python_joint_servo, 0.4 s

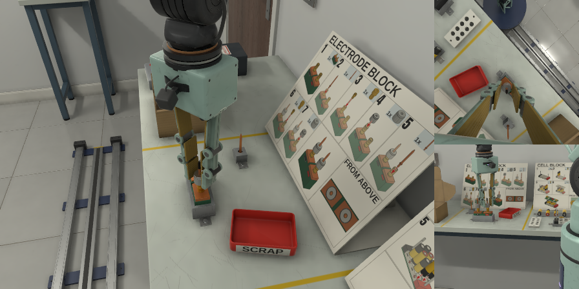R joints 43 36 113 0 31 8, 544 -474 106, 0 0 -100, 77 63 0, 32. Torso joints 151. Camera 41 -412 574, 77 -15 -62, -20 -98 -1
arm.servo_j([0.745, 0.633, 1.974, -0.002, 0.535, 0.143])
arm.gripper.move(0.032)
torso.move(0.151)

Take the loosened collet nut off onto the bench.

arm.servo_j([0.745, 0.632, 1.973, -0.002, 0.536, 0.799])
